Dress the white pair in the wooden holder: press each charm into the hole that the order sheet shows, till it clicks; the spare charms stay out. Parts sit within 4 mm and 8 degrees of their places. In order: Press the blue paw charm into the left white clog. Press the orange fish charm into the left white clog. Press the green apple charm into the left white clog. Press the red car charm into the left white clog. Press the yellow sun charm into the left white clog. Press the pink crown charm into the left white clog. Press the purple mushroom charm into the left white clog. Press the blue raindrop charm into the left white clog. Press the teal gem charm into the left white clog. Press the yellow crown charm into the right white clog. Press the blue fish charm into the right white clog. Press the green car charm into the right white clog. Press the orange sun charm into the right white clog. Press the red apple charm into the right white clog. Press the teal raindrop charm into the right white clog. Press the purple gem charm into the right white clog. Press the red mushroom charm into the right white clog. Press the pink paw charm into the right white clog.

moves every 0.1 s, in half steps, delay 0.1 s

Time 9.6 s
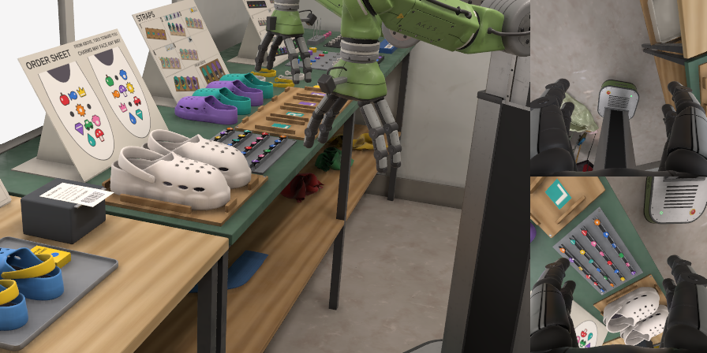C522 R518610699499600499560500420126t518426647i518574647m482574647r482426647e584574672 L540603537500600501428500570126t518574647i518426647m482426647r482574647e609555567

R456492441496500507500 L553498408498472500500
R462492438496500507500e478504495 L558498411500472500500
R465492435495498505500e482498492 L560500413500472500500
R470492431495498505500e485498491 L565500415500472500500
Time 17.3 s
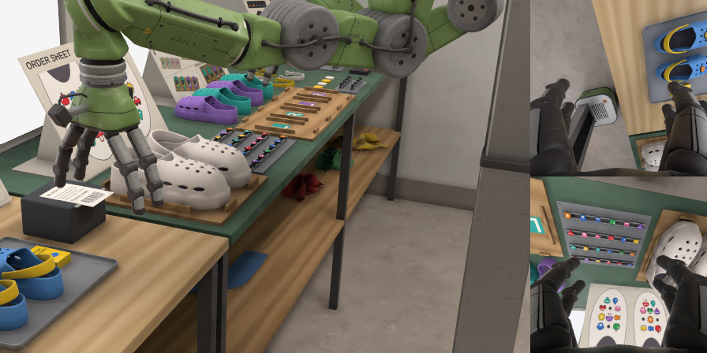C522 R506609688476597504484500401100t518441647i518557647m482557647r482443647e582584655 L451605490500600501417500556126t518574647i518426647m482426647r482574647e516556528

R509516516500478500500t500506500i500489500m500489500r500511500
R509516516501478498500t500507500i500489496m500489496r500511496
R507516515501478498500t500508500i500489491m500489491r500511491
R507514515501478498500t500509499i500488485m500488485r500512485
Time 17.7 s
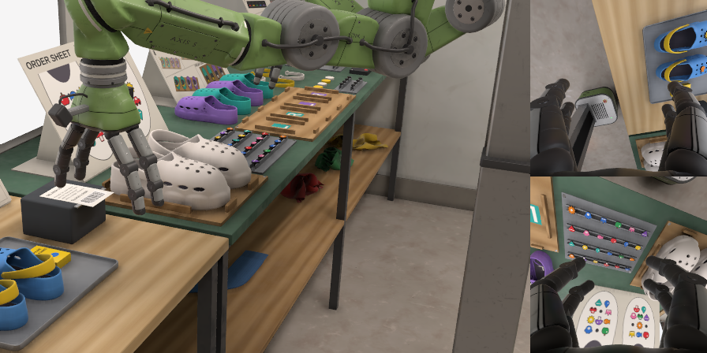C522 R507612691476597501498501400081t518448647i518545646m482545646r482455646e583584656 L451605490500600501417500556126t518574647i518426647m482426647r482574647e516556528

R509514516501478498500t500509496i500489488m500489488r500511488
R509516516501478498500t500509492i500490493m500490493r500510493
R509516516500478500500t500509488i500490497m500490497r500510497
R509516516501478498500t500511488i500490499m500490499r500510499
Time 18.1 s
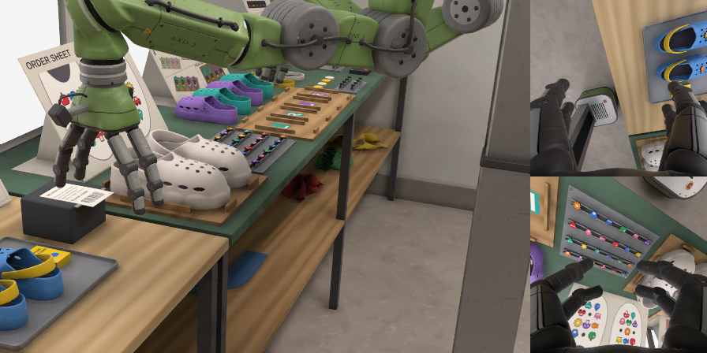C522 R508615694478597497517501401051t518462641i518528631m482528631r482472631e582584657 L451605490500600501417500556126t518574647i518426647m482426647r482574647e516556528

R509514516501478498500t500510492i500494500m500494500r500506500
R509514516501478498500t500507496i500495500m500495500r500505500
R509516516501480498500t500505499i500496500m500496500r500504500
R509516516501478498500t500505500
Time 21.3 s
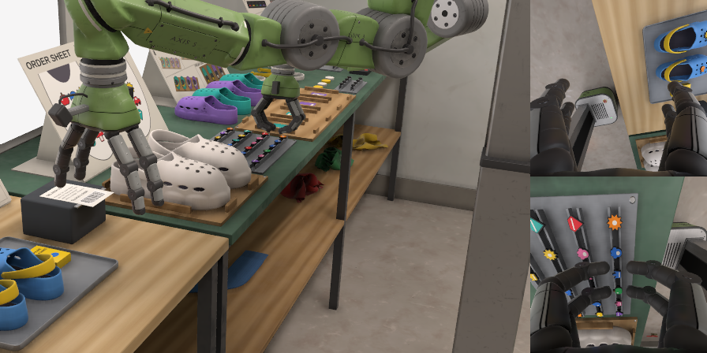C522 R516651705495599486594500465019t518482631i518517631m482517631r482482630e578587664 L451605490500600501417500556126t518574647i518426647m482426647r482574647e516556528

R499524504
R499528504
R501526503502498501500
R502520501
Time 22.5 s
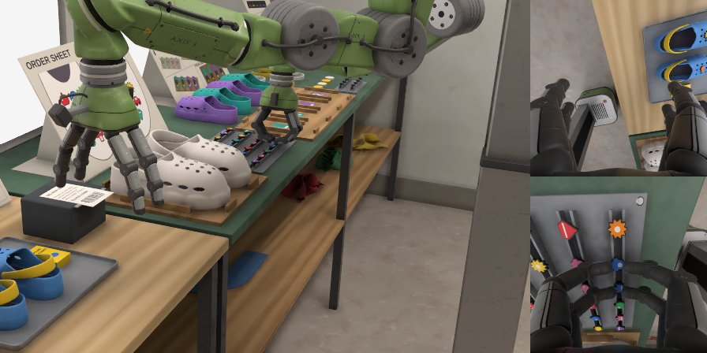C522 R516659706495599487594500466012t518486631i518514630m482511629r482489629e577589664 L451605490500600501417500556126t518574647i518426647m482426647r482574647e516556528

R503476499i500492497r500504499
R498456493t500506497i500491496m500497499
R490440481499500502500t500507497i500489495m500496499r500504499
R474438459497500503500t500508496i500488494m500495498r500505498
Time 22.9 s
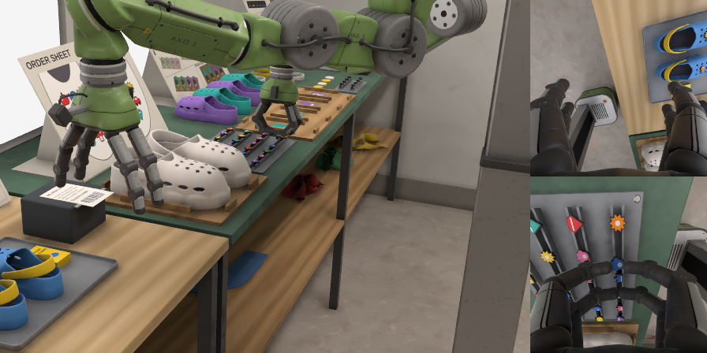C522 R515652705495599488594501466012t518486631i518513631m482507628r482493628e578588664 L451605490500600500417500556126t518574647i518426647m482426647r482574647e516556528

R461444437494500504500
R450454425494500504500t500509495i500487493m500495497r500505497
R447462422494500506500t500508495i500489494m500497498r500503498
R448464420494500506500t500507496i500490495m500498499r500502499e488492487
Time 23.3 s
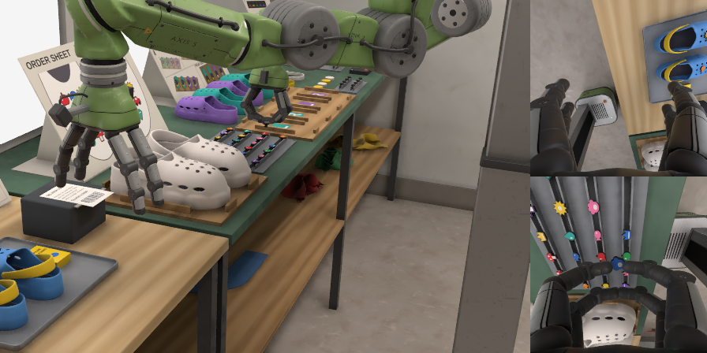C522 R506641691492599485594503466012t518486631i518513631m482506628r482493628e577586661 L451605490500600500417500556126t518574647i518426647m482426647r482574647e516556528

R450464420493500508500t500506497i500491496m500499500r500501500e488492487
R448464420493500508500i500492496e483494488
R448466420493500508500t500505497m500500501r500500501e478496490
R448468420493500508500i500493496m500501500r500499500e476496489
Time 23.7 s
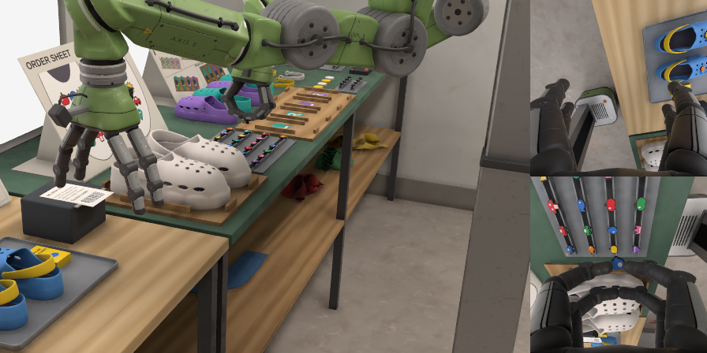C522 R496635676488598482594506466012t518486632i518514632m482506628r482493628e574584658 L451605490500600500417500556126t518574647i518426647m482426647r482574647e516555528

R449474418494500506500t500504498i500494497m500501500r500499500
R447484417494500506500m500501500r500499500
R447492422495500507500
R461498437496500505500
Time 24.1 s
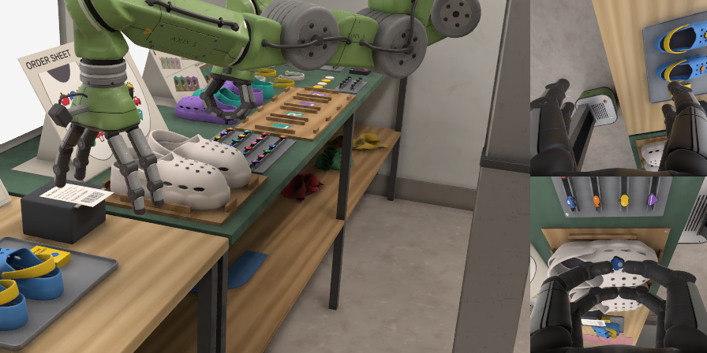C522 R483630656483596478593508466012t518486632i518514632m482508629r482492629e569584655 L451605490500600500417500556126t518574647i518426647m482426647r482574647e516556528

R473500456i500493497m500499500r500501500
R486498480t500504497
hold
R504498501
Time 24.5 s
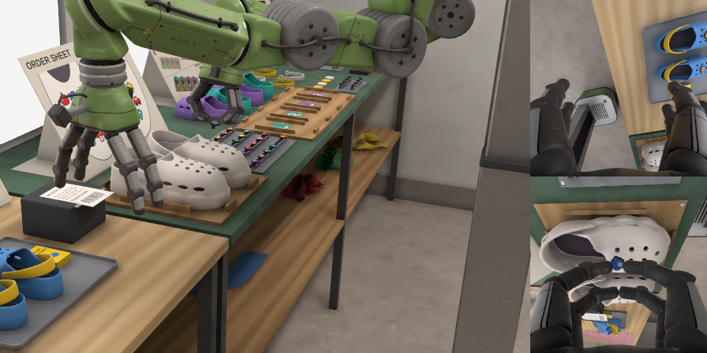C522 R477630648482596477593509465012t518486632i518513632m482507629r482492629e564584653 L451605490500600501417500556126t518574647i518426647m482426647r482574647e516556528

R504500501499500502500
hold
hold
R499514502
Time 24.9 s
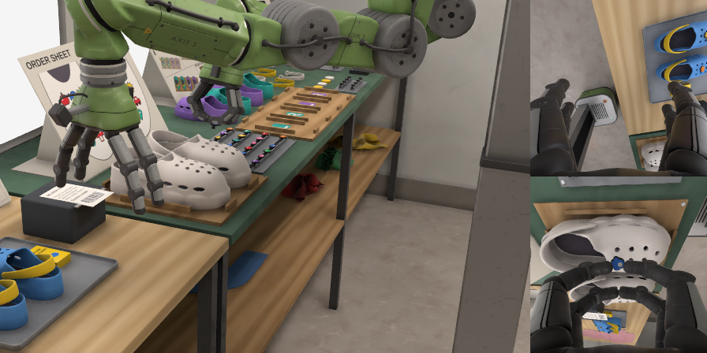C522 R478630648481595476593510465012t518486631i518513632m482507629r482492629e565584653 L451605490500600501417500556126t518574647i518426647m482426647r482574647e516556528

R495528502
R496532501498500499500
R498526499
R500520500
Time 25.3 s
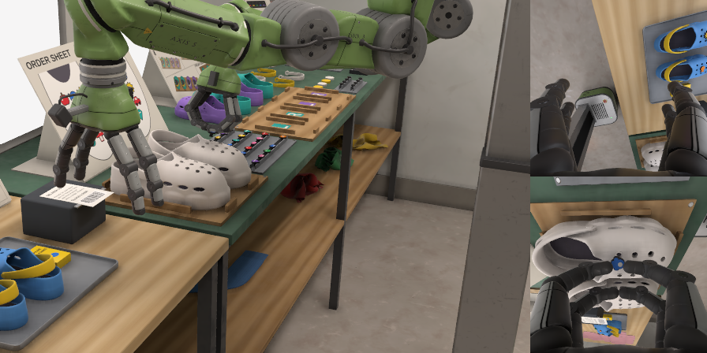C522 R476635648482595476593509465012t518486631i518514632m482507629r482492629e564585653 L451605490500600501417500556126t518574647i518426647m482426647r482574647e516556528

R501512498
R503508499
R502506501
hold
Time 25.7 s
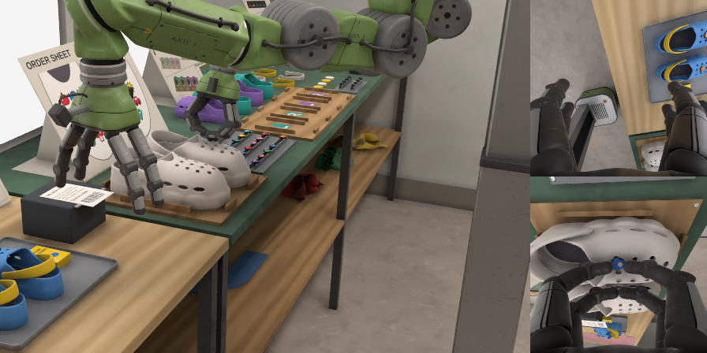C522 R476638647482595476593509465012t518486631i518514632m482507629r482492629e564586653 L451605490500600501417500556126t518574647i518426647m482426647r482574647e516556528

hold
hold
R504508501
R504518499
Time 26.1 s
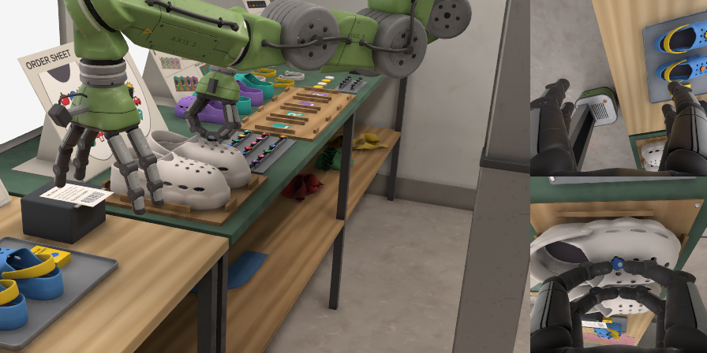C522 R476638648482595476593509465012t518486631i518513632m482507629r482492629e564586653 L451605490500600501417500556126t518574647i518426647m482426647r482574647e516556528

R506522500
R506524500t500506498i500490495m500497498r500503498
R506524500t500508497i500487494m500494496r500506496
R506522500t500510496i500486493m500493495r500507495
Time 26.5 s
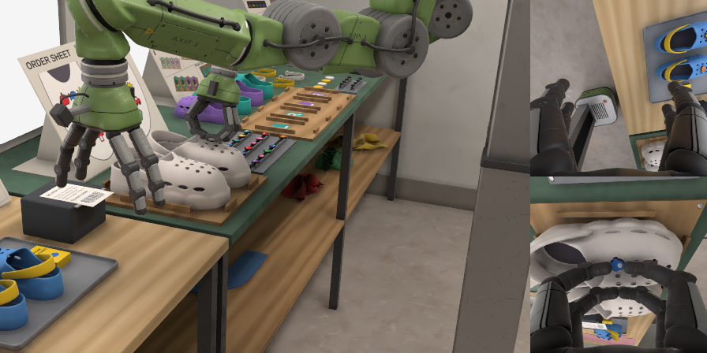C522 R476639647481595477593511466012t518485630i518513630m482506628r482493628e564587653 L451605489500600501417500556126t518574647i518426647m482426647r482574647e516556528

Rm500493496r500507496
hold
R506518500t500510496
R506506500
R504494501t500508497i500488495m500495497r500505497
R504494501496500501500t500503499i500496498m500498499r500502499
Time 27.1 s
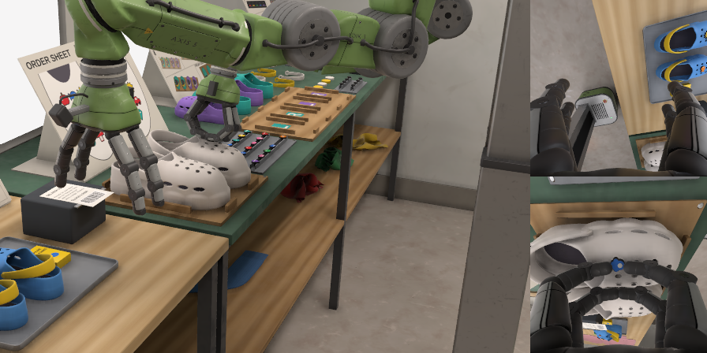C522 R476639647481595477593510465012t518485630i518514630m482506628r482494628e564587653 L451605490500600501417500556126t518574647i518426647m482426647r482574647e516556528

R504494501493500502500t500499499i500500499m500501500r500499500
Rt500498499i500501499
R504492501t500497499i500503499m500502500r500498500
R506486502i500503500m500504500r500496500
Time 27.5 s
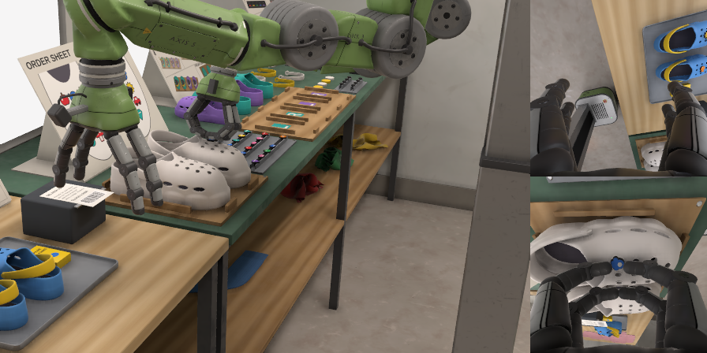C522 R476639647481595474593509465013t518485630i518514630m482507628r482492628e564587653 L451605490500600500417500556126t518574647i518426647m482426647r482574647e516556528

R506480506t500501500i500501500m500506501r500494501
R506468524t500502501i500499501m500506502r500495502
R505458544503500499500r500496502
R507470570507500492500
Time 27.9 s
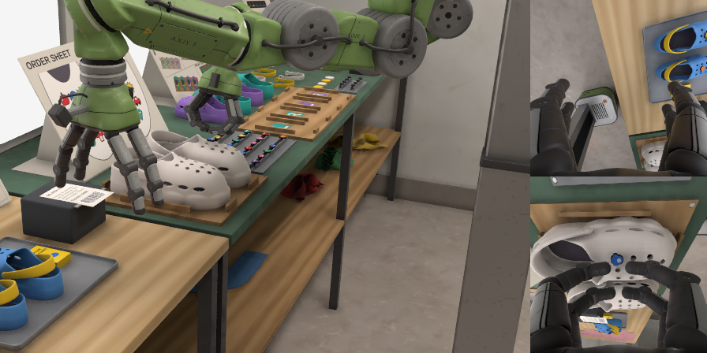C522 R477634649481595474593509465015t518484630i518516630m482512629r482487629e565586654 L451605490500600501417500556126t518574647i518426647m482426647r482574647e516556528

R504494589510500489500m500502501
R502528588511500487500
R501556575512500485500
R501578556513500488500
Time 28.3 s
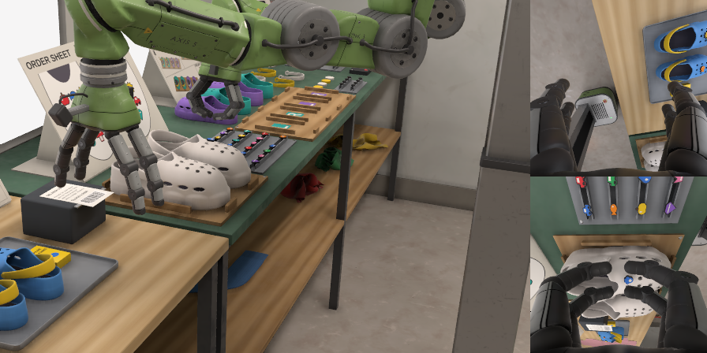C522 R477633666487597479594505465014t518485630i518515631m482515630r482485630e560582659 L451605490500600501417500556126t518574647i518426647m482426647r482574647e516556528

R503586539512500490500
R505574521
R503552510504500499500
R503528503
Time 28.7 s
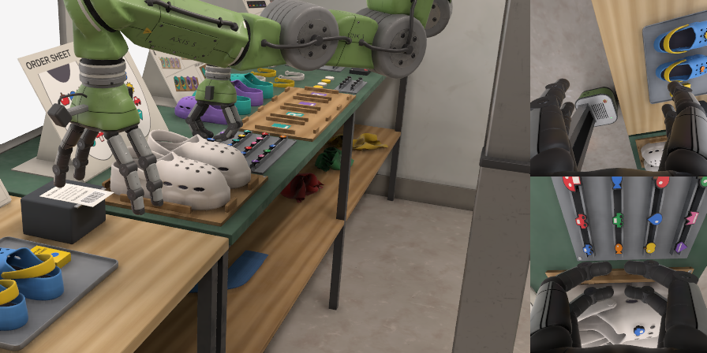C522 R477648675495599486594499466014t518485631i518515631m482515630r482485630e554583661 L451605490500600500417500556126t518574647i518426647m482426647r482574647e516556528

hold
hold
hold
R504514499
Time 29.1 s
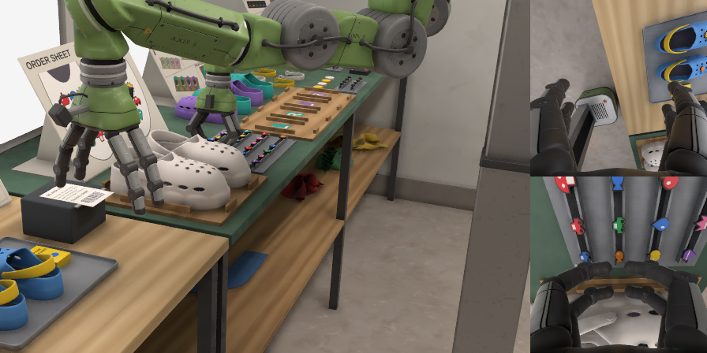C522 R478653675495599487594500466014t518485630i518515631m482515630r482485630e555584661 L451605490500600501417500556126t518574647i518426647m482426647r482574647e516556528

R505528498
R504528499
R502516501t500503500i500497500m500497500r500502500
R504508501t500505500i500495500m500495500r500504500
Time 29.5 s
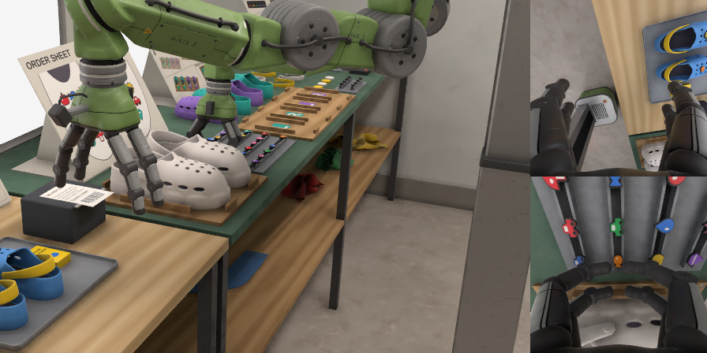C522 R478658675495599487594500466014t518485630i518515631m482515630r482485630e555585661 L451605490500600501417500556126t518574647i518426647m482426647r482574647e516556528

R504504501t500505500m500495500r500504500
Rt500500499i500498499m500499499r500501499
Rt500502498i500494497m500496498r500504498
Rt500506496i500490494m500492495r500508495
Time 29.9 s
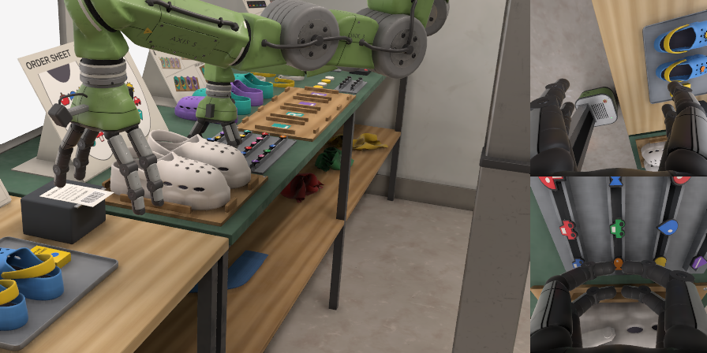C522 R478659675495599487594500466007t518488631i518512631m482511630r482489630e555586661 L451605490500600501417500556126t518574647i518426647m482426647r482574647e516556528

R502498501t500508496i500488493m500490494r500510495
R502490501
R503476499t500509495i500487493m500493497r500507497
R503452497
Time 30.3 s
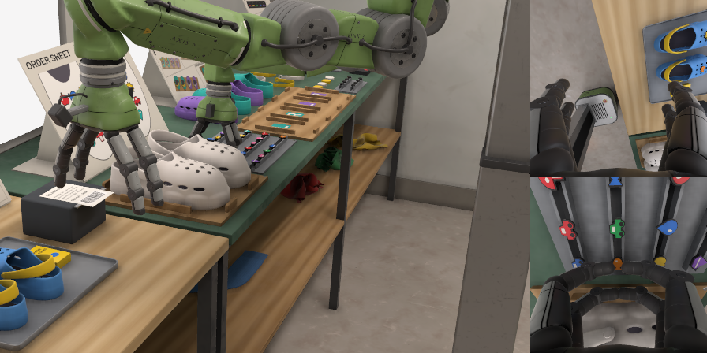C522 R478658675495599487594500466007t518488631i518511631m482506627r482494627e555586661 L451605490500600501417500556126t518574647i518426647m482426647r482574647e516556528

R503428492502500501500r500506497
R502410482506500500500t500508495i500489494m500495498r500504498
R502404465510500501500t500507496i500490495m500497499r500503499
R502414441510500501500t500506497i500492496m500498499r500502500
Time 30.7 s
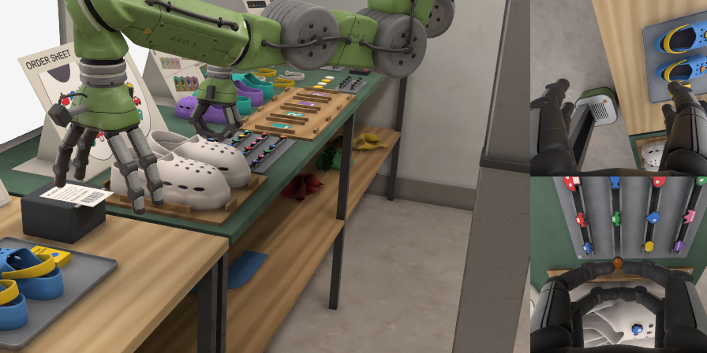C522 R478645673494599489594502466007t518488631i518511631m482506628r482494627e557583660 L451605490500600501417500556126t518574647i518426647m482426647r482574647e516556528

R501434420511500500500t500505497i500493496m500499499r500501500e504478465 Le498502499
R501462403511500500500t500504497i500494497m500500499r500500501
R502486394512500502500i500495497m500501500r500499500
R502500393510500501500r500499500
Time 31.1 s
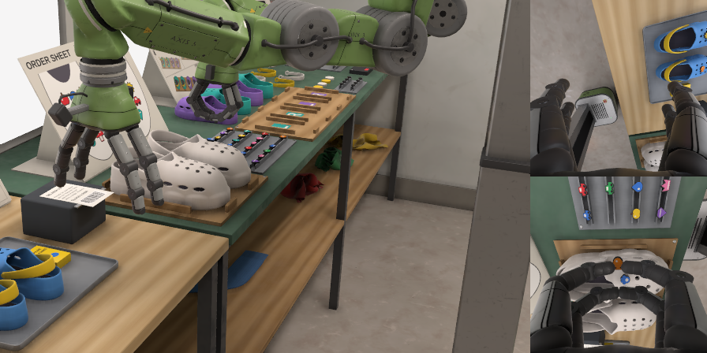C522 R478631658493600498594506466007t518489631i518511631m482507628r482493629e559580652 L451604490500600500417500556126t518574647i518426647m482426647r482574647e516556528

R500502398510500501500t500503498
R502504418t500504497i500493496m500498499r500501499
R502504441502498501500t500505497i500492496m500497499r500503499
R503502469
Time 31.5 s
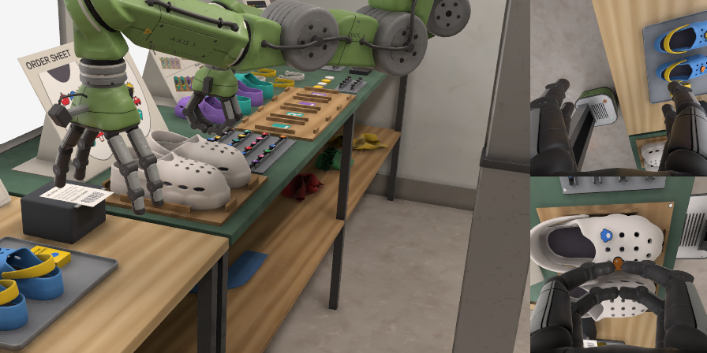C522 R478631637492599506594510466007t518489631i518511631m482507629r482492629e559581644 L451605490500600501417500556126t518574647i518426647m482426647r482574647e516556528

Ri500491496m500497499r500503499
Ri500492496
Rm500498499r500502499
R503500503t501504497i500493496m500499499r500501499
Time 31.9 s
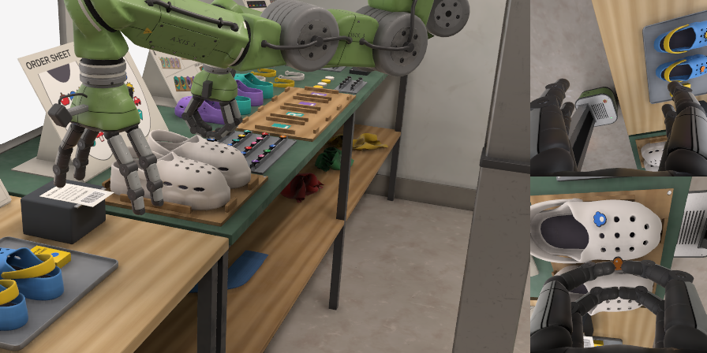C522 R478632633492599506594510467007t518489631i518511631m482506628r482493629e559581643 L451605490500600500417500556126t518574647i518426647m482426647r482574647e516556528

R502512507i500494497
R501526509499500502500t500504498m500500499r500500499
R501530509
R502526507i500493496m500499499r500501499
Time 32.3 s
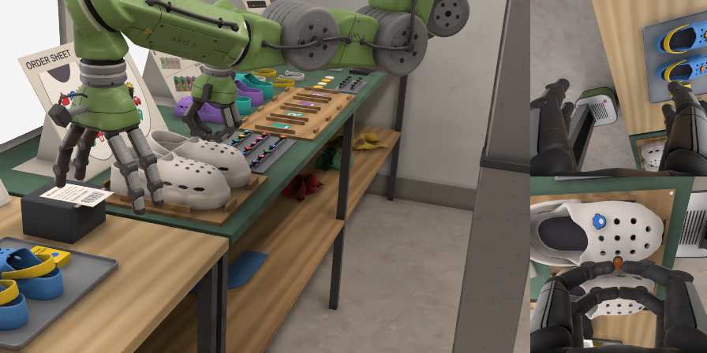C522 R478635634491599505594510467007t519488631i518511631m482507628r482493628e559582643 L451605490500600501417500556126t518574647i518426647m482426647r482574647e516556528

R500518506t500505497i500492495m500498499r500502499
R501512504m500497499
R501508503r500503499
R503506503
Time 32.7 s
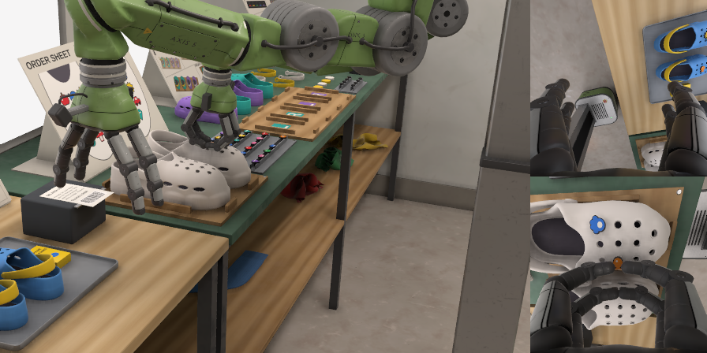C522 R477639635491599505594510467007t518488631i518511631m482506628r482493628e559584644 L451605490500600500417500556126t518574647i518426647m482426647r482574647e516556528

R503504503
hold
Ri500493496m500499499r500501499
hold
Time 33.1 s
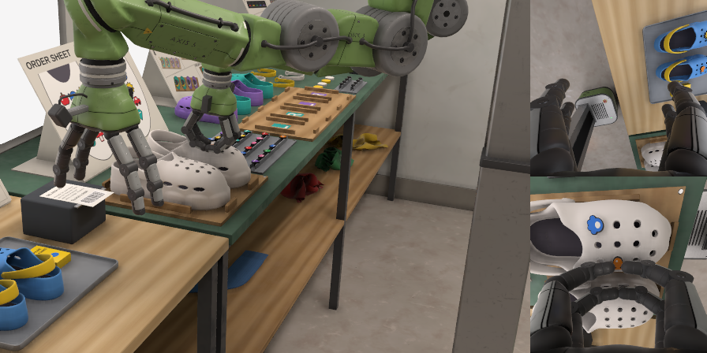C522 R477640635491599505594510467007t518488631i518511631m482506628r482493628e559584644 L451605490500600501417500556126t518574647i518426647m482426647r482574647e516556528

R504500501m500499500r500501500
R504508501
R506518502
R508520503m500498499r500502499
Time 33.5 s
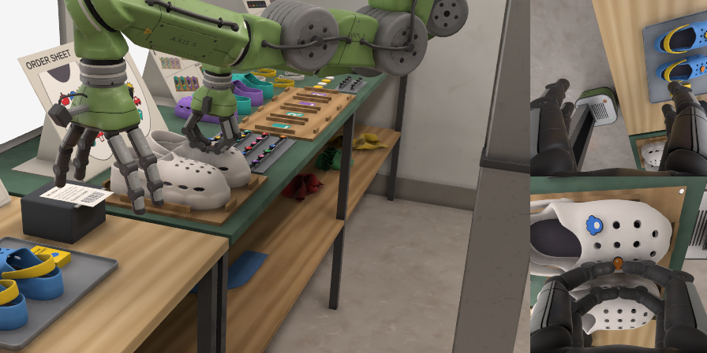C522 R477641635491599505594510467007t518489631i518512631m482507628r482493628e560584644 L451605490500600501417500556126t518574647i518426647m482426647r482574647e516556528

R508524503i500491496m500497498r500503498
R507522505t500508497i500488495m500494496r500506496
R508520503t500509497i500487495m500493496r500507496
Rt500509497i500486494m500493496r500507496
hold
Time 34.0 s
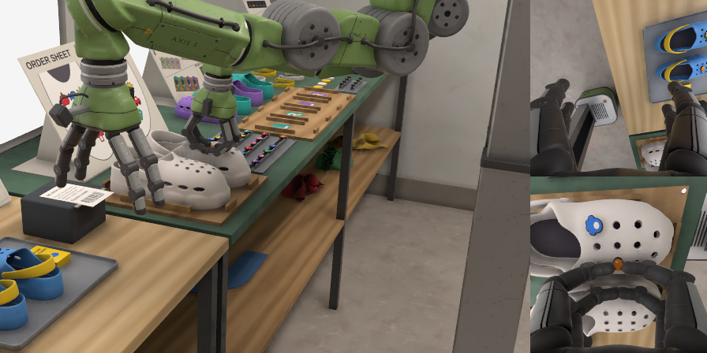C522 R477642635490599506594512467008t518488629i518512629m482506628r482494628e560585644 L451605490500600501417500556126t518574647i518426647m482426647r482574647e516556528

R508518503
R506504500
R504492499t500507497i500489495m500495497r500505497
R504492499496500501500t500502498i500496498m500498499r500502499
R503492499493500502500t500499499i500501499m500501500r500499500
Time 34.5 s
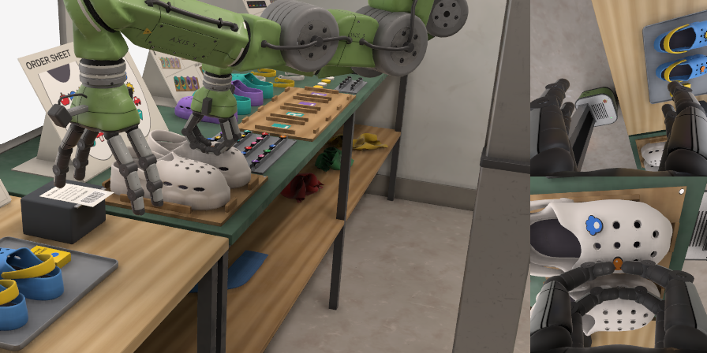C522 R477641635491599505594510467007t518488630i518511631m482506628r482494628e559584644 L451605490500600500417500556126t518574647i518426647m482426647r482574647e516556528

Rt500498499i500502499
R504492499m500502500r500498500
R504488499t500499500m500504501r500496501
R504478499t500499500i500502500m500506501r500494501
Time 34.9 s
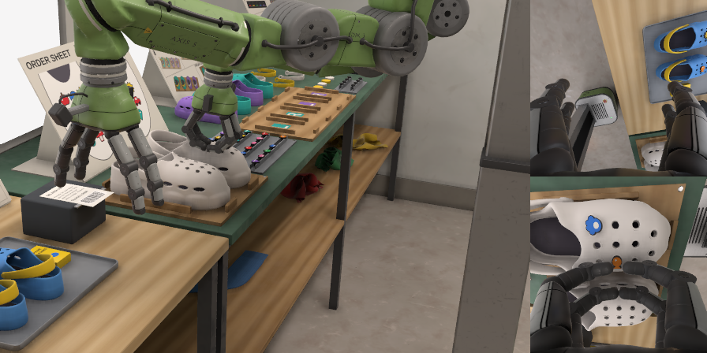C522 R478640635490599503594510467011t518487629i518513630m482508628r482492628e560584644 L451605490500600501417500556126t518574647i518426647m482426647r482574647e516556528

R512466513500502500500t500495501i500505501m500509502r500491502
R523458530498506499500
R534464553496518499500m500505501
R540480567494528498500
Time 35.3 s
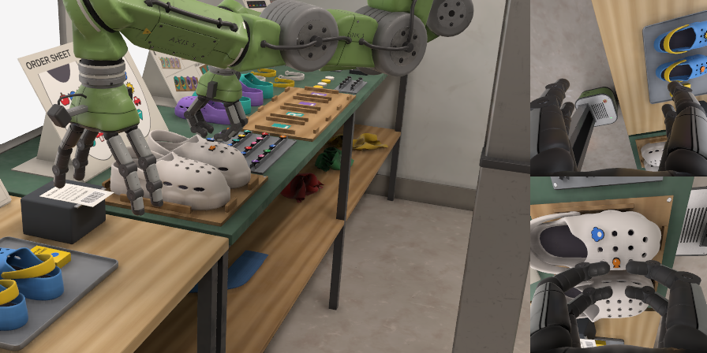C522 R480633638490599502593510464019t518482630i518517631m482516630r482483630e562583645 L451605490500600501417500556126t518574647i518426647m482426647r482574647e516556528

R539492574494532498500
R539496576494534498500
R537500575494534498500
R536506572494534500500
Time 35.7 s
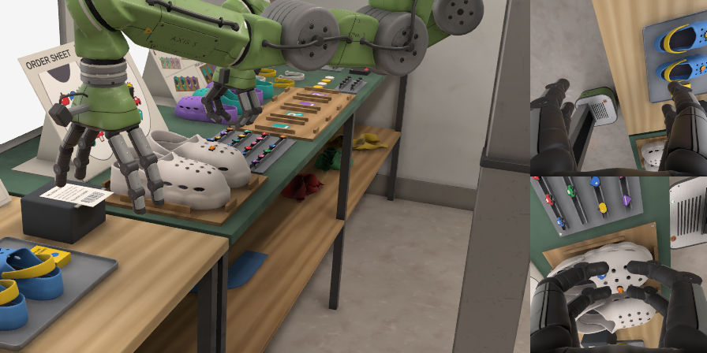C522 R487631652491600500583508445021t518481630i518518631m482518630r482482630e569584650 L451605490500600501417500556126t518574647i518426647m482426647r482574647e516556528

R536514570494536500500
R538522571494536500500
R537530569494534500500
R536534566496534501500
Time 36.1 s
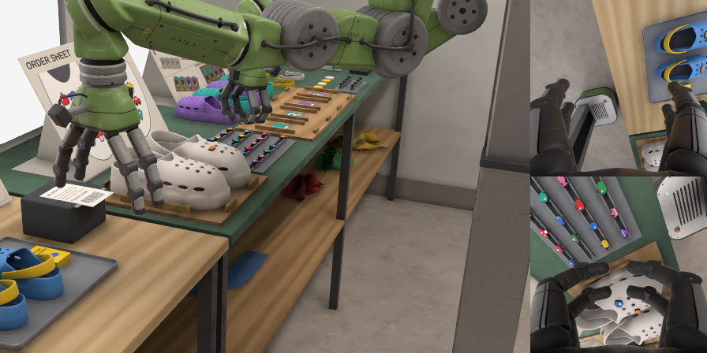C522 R495634667490599497566504425021t518481630i518518631m482518630r482482630e575587653 L451605490500600501417500556126t518574647i518426647m482426647r482574647e516556528

R535538563495534502500
R535540563495534502500
R535548563495532502500
R532554558497526503500
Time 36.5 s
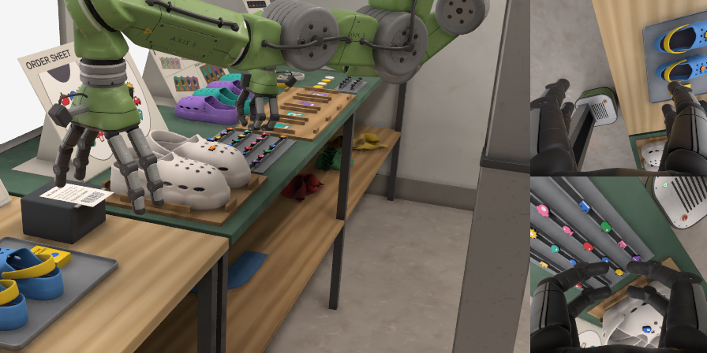C522 R501642680488599495546501411021t518481630i518518631m482518630r482482630e580590655 L451605490500600501417500556126t518574647i518426647m482426647r482574647e516556528

R524552540499516502500
R512542519
R506524506
R504508501
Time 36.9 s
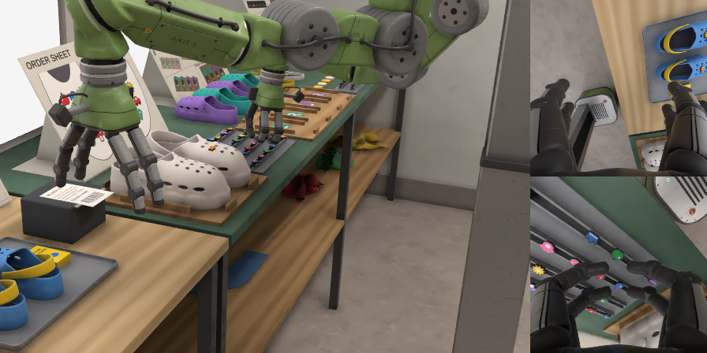C522 R506653689487599495534499406021t518481630i518518631m482518630r482482630e582593656 L451605490500600501417500556126t518574647i518426647m482426647r482574647e516556528

hold
hold
R502514501
R499528502
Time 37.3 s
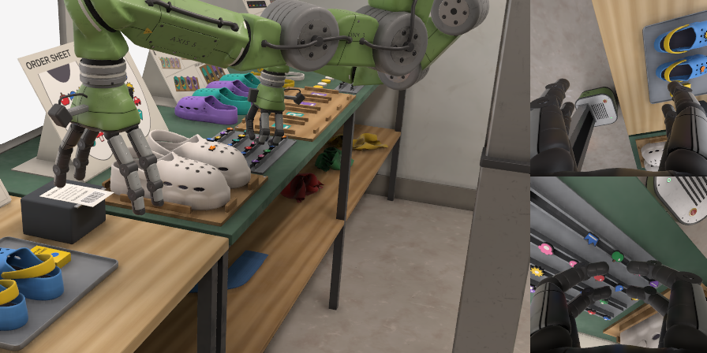C522 R506653689487599495534500406021t518481630i518518631m482518630r482482630e583594656 L451605490500600501417500556126t518574647i518426647m482426647r482574647e516556528

R499528502
R502518501t500504500i500497500m500498500r500502500
R502508501t500506500i500495500m500495500r500505500
Ri500495500
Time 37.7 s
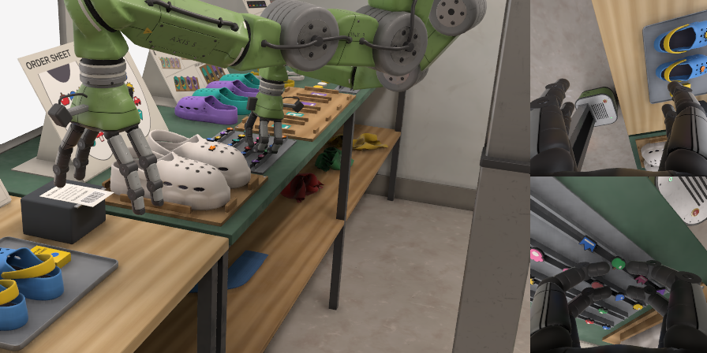C522 R506659689487599495534500406019t518482630i518517631m482517630r482483630e582595656 L451605490500600500417500556126t518574647i518426647m482426647r482574647e516556528

R502500501t500504500i500496500m500495500r500505500
Rt500501498i500495497m500498498r500502498
Rt500502498i500494497m500497498r500503498
R502500501t500504497i500493496m500496498r500504498
